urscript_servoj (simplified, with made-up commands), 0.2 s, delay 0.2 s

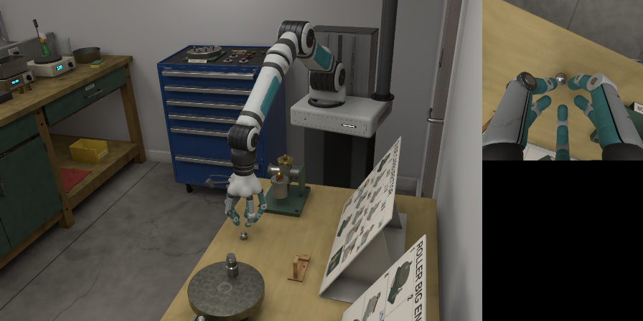R joints -2 48 77 0 50 -158, 732 20 66, 10 1 -99, -93 35 -10, 38, tips 0 -27 147, 25 -9 146, 16 22 147, -16 22 147, -26 -8 146. Torso joints 675. Base. Camera 1642 635 831, -74 -49 -46, -53 85 -7
servoj([-0.0279, 0.8290, 1.3359, 0.0048, 0.8705, -2.7632])
rq_move(194)
set_thumb([0.000, -0.027, 0.147])
set_index([0.025, -0.009, 0.146])
set_middle([0.016, 0.022, 0.147])
set_ring([-0.016, 0.022, 0.147])
set_little([-0.026, -0.008, 0.146])
set_torso([0.675])
set_base([0.000, 0.000, 0.0000])

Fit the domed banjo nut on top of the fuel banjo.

servoj([-0.0271, 0.9489, 1.1506, 0.0052, 1.0377, -2.7894])
set_little([-0.025, -0.008, 0.146])
